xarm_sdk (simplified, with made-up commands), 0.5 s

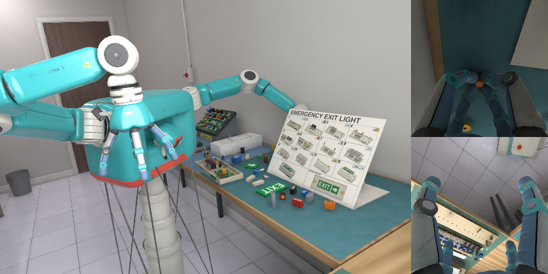R 383 -394 311, 0 1 -100, 64 77 1, 126, tips 0 -73 123, 72 0 123, 0 72 123, -72 0 123. L 480 543 18, -1 0 -100, 36 -93 0, 9, tips 0 12 122, 12 0 122, 0 -10 123, -10 0 123. Base. Camera 795 -768 486, -53 81 -25, 85 52 -11
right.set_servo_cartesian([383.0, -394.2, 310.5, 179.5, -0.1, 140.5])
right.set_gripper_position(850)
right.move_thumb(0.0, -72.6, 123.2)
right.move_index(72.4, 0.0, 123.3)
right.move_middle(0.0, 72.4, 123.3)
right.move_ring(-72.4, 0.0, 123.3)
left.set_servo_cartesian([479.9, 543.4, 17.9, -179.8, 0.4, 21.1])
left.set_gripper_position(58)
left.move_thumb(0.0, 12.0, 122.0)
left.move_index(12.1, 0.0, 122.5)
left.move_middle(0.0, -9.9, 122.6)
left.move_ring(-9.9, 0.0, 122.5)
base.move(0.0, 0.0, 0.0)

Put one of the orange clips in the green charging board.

right.set_servo_cartesian([382.9, -394.3, 310.5, 179.5, -0.1, 140.5])
left.set_servo_cartesian([480.0, 543.6, 121.7, -179.7, 0.3, 15.5])
left.set_gripper_position(0)
left.move_thumb(0.0, 1.7, 117.0)
left.move_index(-2.8, 0.0, 114.4)
left.move_middle(0.0, 4.6, 113.7)
left.move_ring(6.1, 0.0, 113.5)
